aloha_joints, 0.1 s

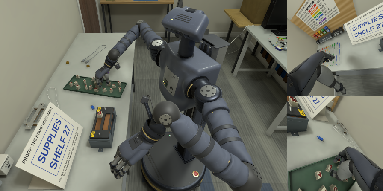R joints 77 100 -93 133 56 -46 43, 397 -374 883, 0 1 -100, 100 8 0, 14, tips 15 27 124, 15 67 126, 6 44 74, -10 40 66, -22 39 60. L joints 75 73 -38 120 79 -98 40, 461 338 1114, 0 0 -100, -100 0 0, 96, tips 15 12 123, 21 -106 124, 4 -106 125, -12 -107 122, -28 -104 102. Torso joints 643. Base. Camera 550 642 1690, -30 -68 -67, -91 41 0
[1.304, 1.266, -0.662, 2.096, 1.372, -1.706, 0.699, 1.00, 0.015, 0.012, 0.123, 0.021, -0.106, 0.124, 0.004, -0.106, 0.125, -0.012, -0.107, 0.122, -0.028, -0.104, 0.102, 1.336, 1.739, -1.617, 2.327, 0.978, -0.809, 0.747, 0.14, 0.015, 0.027, 0.124, 0.015, 0.067, 0.126, 0.006, 0.044, 0.074, -0.010, 0.040, 0.066, -0.022, 0.039, 0.060, 0.643, 0.000, 0.000, 0.000]

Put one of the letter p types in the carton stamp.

[1.304, 1.267, -0.662, 2.096, 1.373, -1.706, 0.699, 1.00, 0.015, 0.012, 0.123, 0.021, -0.106, 0.124, 0.004, -0.106, 0.125, -0.012, -0.107, 0.122, -0.028, -0.104, 0.102, 1.329, 1.735, -1.627, 2.324, 0.961, -0.799, 0.757, 0.14, 0.015, 0.027, 0.124, 0.015, 0.067, 0.126, 0.006, 0.044, 0.074, -0.010, 0.040, 0.066, -0.022, 0.039, 0.060, 0.643, 0.000, 0.000, -0.001]
